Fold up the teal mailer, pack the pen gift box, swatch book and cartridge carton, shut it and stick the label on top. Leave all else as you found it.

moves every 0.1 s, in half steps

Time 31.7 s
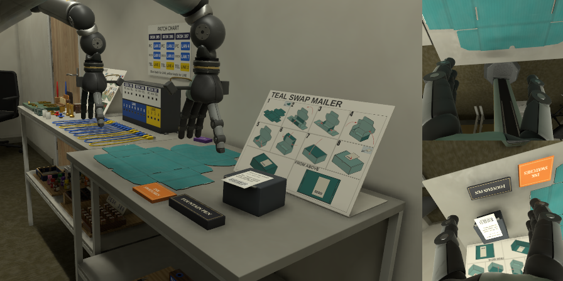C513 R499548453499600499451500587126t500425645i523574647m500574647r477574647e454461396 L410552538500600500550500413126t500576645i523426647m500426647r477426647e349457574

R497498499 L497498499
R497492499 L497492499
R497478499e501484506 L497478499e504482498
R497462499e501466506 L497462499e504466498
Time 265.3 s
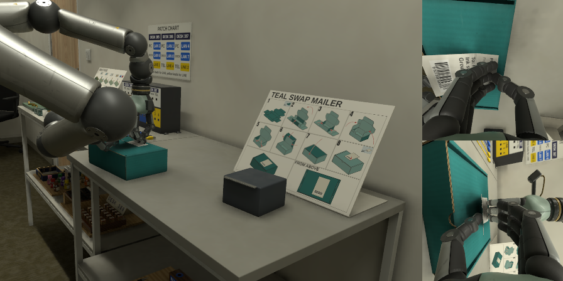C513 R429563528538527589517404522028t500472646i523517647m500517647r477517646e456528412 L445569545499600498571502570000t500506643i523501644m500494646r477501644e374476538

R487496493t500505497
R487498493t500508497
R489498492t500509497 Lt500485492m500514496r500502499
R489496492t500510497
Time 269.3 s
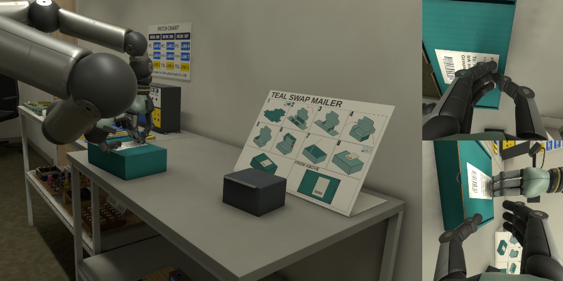C513 R439560508534539586527409531037t500472645i523526647m500526647r477526646e460513389 L444568543498600498571503570000t500509644i523498646m500495647r477498645e374475538

R572482446483500515500t500495500i500506500m500506500r500505500 L462498470t500498499
R577482457482498518500t500491500i500509500m500509500r500509500 L472506480t500495498i500501500m500504499r500501500
R589482460480500519500t500489500i500511500m500511500r500511500 L488514495t500494498m500505498
R597484458477500521500t500488500i500512500m500512500r500512500 L497514499t500494497i500502499r500502499
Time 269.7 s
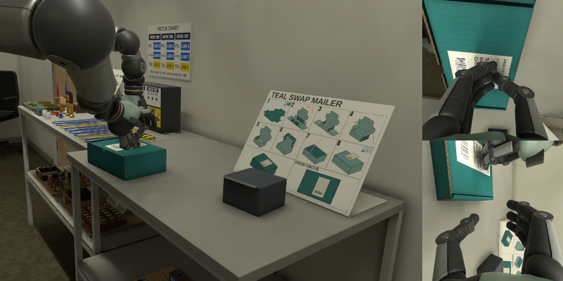C513 R456556498528553580538417542054t500464645i523536647m500535647r477535646e458494370 L440569540499600498571502571000t500508644i523499646m500495647r477499645e370474543

R597486461478500522500t500487500i500512500m500512500r500512500 Lt500493497m500505498r500502499
R597484462478500522500t500489500i500510500m500510500r500511500 L496504500t500492497i500502499m500506498r500502499
R589484464479500520500t500492500r500507500e498470501 L495496498t500492497
R569486472483500515500 L480496483t500491496i500502499m500507497r500502499
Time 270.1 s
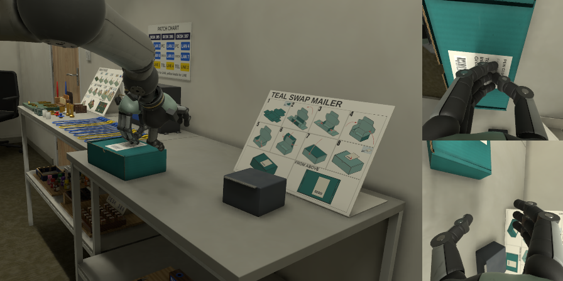C513 R477553490518568571549431553076t500452645i523546647m500546647r477547647e456487365 L440569540498600498571503571000t500507644i523501645m500494647r477500645e370474543

R544488480489500510500 L467500470t500491496m500508497
R517492489494500505500 L470506477t500491496i500502499m500509496r500502499
L485514492t500490495
R498500501 L496514500t500489495i500502499m500510496r500502499
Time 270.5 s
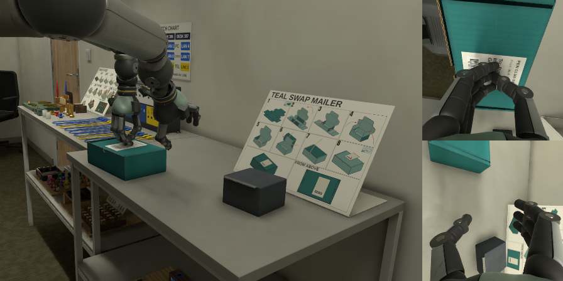C513 R481552488516571568552435556078t500451645i523547647m500547647r477547646e456485366 L436569536499600498571502571000t500506643i523502644m500494646r477502644e367473547

L498512501t500488494
R499500503 L498504501i500502499r500502499
L495496498t500487493m500511496
L480496483t500487493r500502499
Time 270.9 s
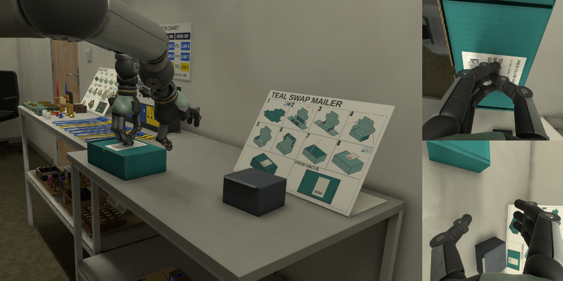C513 R482552488515572568552435556078t500451645i523547647m500547647r477547646e456485366 L436569535498600498571503571000t500504643i523504643m500493647r477504643e367473547

L467500470t500487493i500502499m500513495e488492513
L472508476t500487493m500514494r500502499
L487514493t500486492i500502499
L496516500m500514494
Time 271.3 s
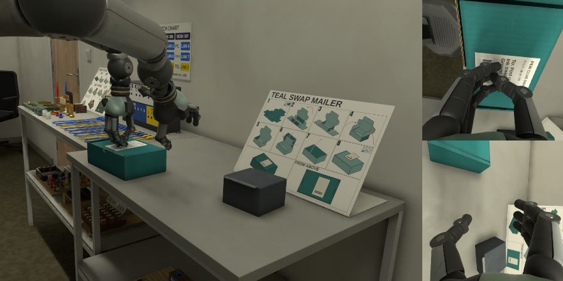C513 R481552488516571568552435556078t500451645i523547647m500547647r477547646e456485366 L432569531499600498571502571000t500504643i523505642m500493647r477505642e365471549

L496512502t500488493i500500499m500512495
L496504502t500495497i500497502m500508498r500497502
L493496499t500501499i500493503m500505499r500493503
L482496487t500504501i500492504m500503500r500492504
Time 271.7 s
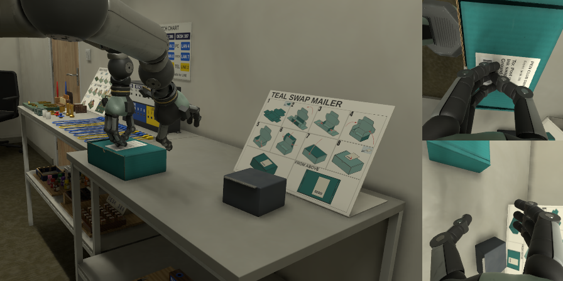C513 R482552488516572568552435556078t500451645i523547647m500547647r477547646e456485366 L431569531498600498571503571000t500506643i523502644m500492648r477502644e365471549

L472500476t500504500m500503499
L478508482t500502500
L490514494
L496514500
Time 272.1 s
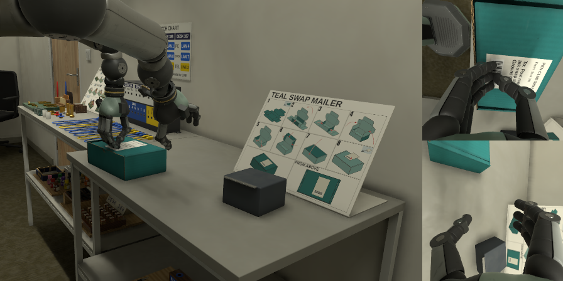C513 R481552488516571568552435556078t500451645i523547647m500547647r477547646e456485366 L428569528499600498571502571000t500509643i523498646m500495646r477498646e363471551

Lt500492497i500503499m500504499r500503499
Lt500485493i500507497m500508497r500507497
Lt500481491i500509496m500510496r500509496
Lm500511496
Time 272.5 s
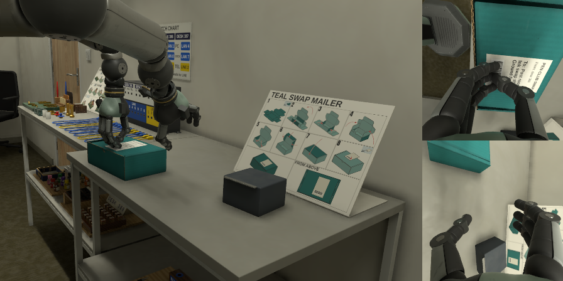C513 R481552488516571568552435556078t500451645i523547647m500547647r477547646e456485366 L428569528499600498571502571000t500506642i523504643m500495646r477505643e363472551

hold
Li500501499r500501499
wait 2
R497498499
hold
Lt500490496i500497502m500509498r500497502
Lt500497499i500494503m500505499r500494503
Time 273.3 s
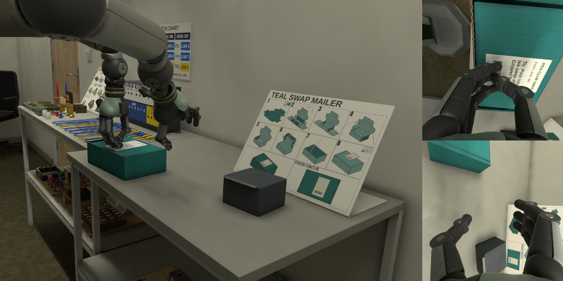C513 R481552488516571568552435556078t500451645i523547647m500547647r477547646e456485366 L428569528499600498571502571000t500505642i523506642m500494646r477506642e363471551

Lt500503501i500491504m500502500r500491504
L496500500t500508502i500488505m500496502r500488505
L494480501t500528505i500475506m500474505r500475506
L479464515t500506501i500492501m500494501r500492501
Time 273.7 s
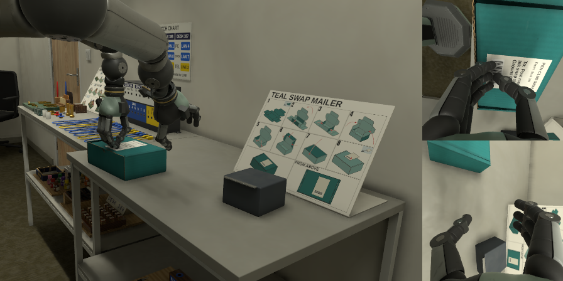C513 R481552488516572568552435556078t500451645i523547647m500547647r477547646e456485366 L428568528498600498571503570007t500513645i523493647m500489648r477493647e363471551

R496496500 L452460533t500505500i500493499m500495499r500493499
L428468547t500500498i500497498m500500497r500497498
L415472558498500501500t500505499i500491499m500494498r500491499
L412474562t500509500i500489500m500491500r500489500e421462544
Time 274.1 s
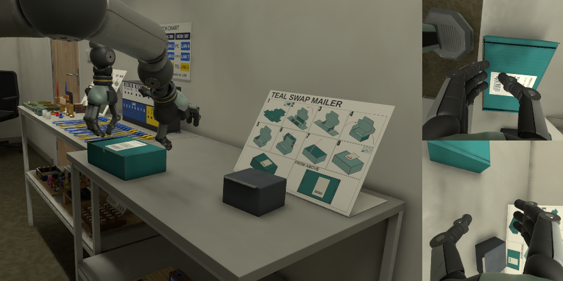C513 R481552488516571568552435556078t500451645i523547647m500547647r477547646e456485366 L415561537498600498571502570021t500520645i523484647m500482647r477484647e349466562

L414474561t500510500i500488500m500489500r500488500e420452533
L415474558t500511500i500488500m500489500r500488500
L413476559t500512500i500488500m500488500r500488500
L412476562t500512500i500488500m500489500r500488500
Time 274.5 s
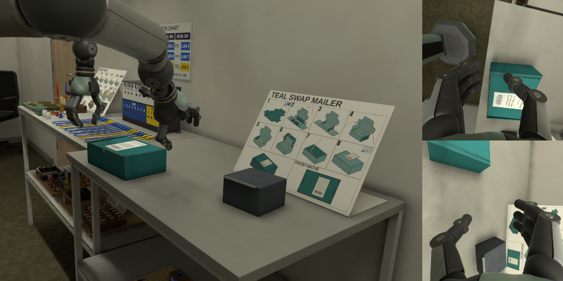C513 R481552488516571568552435556078t500451645i523547647m500547647r477547646e456485366 L397556550498600498571503570044t500531645i523471647m500469647r477471647e330458570

L416476560t500512500i500488500m500489500r500488500
L430480548t500512500i500487500m500489500r500487500
L449486532t500513500i500487500m500488500r500487500e453492508
L470492517t500513500i500487500m500488500r500487500
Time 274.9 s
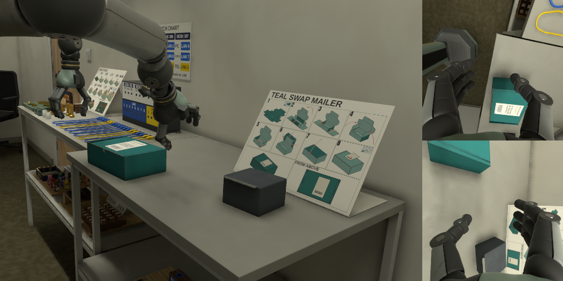C513 R481552488516571568552435556078t500451645i523547647m500547647r477547646e456485366 L382552561498600498571503570070t500544645i523456647m500457647r477456647e314457574

L487496506t500513500i500488500m500488500r500488500
L496498502t500513500i500488500m500488500r500488500
Lt500514500i500488500m500488500r500488500
Lt500513500i500488500m500488500r500488500
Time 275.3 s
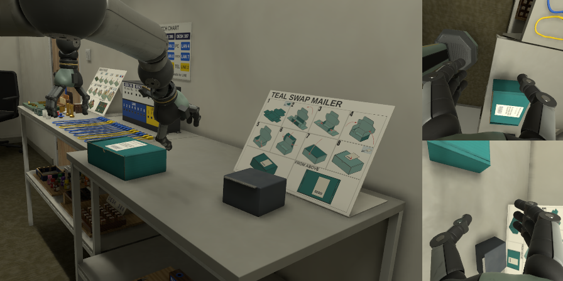C513 R481552488516571568552435556078t500451645i523547647m500547647r477547646e456485366 L381551562498600498571503570099t500559645i523442647m500442647r477442647e312456574

Lt500510499i500491499m500490499r500491499
Lt500507499m500494499
L497498499r500498500
Lt500502500i500499500r500499500
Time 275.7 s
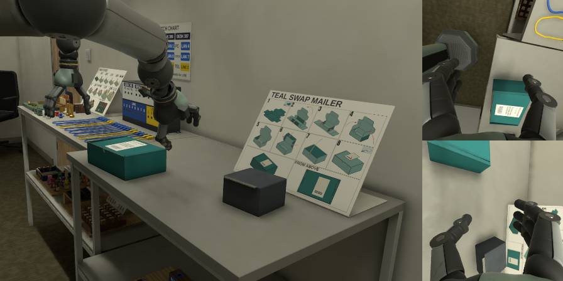C513 R481552488516571568552435556078t500451645i523547647m500547647r477547646e456485366 L380551562498600498571503570117t500568645i523433646m500433647r477433646e312456574

hold
hold
hold
hold
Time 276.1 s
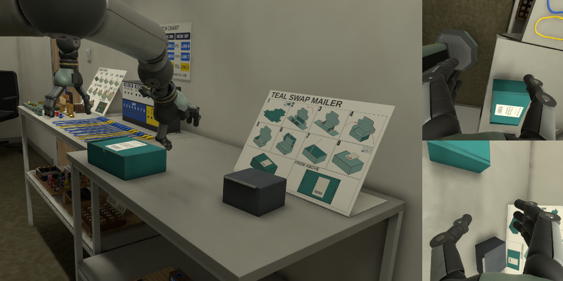C513 R481552488516571568552435556078t500451645i523547647m500547647r477547646e456485366 L380551562498600498571503570119t500569645i523433646m500433647r477433647e312456574

hold
hold
hold
hold
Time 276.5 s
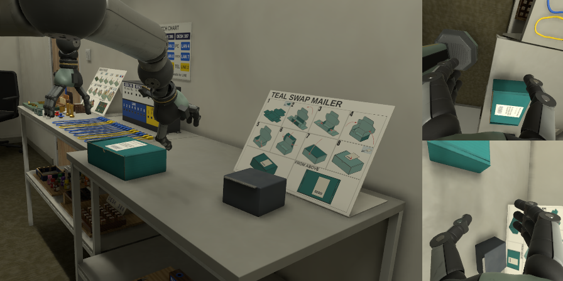C513 R481552488516571568552435556078t500451645i523547647m500547647r477547646e456485366 L380551562498600498571503570119t500569645i523433646m500433647r477433647e312456574

done
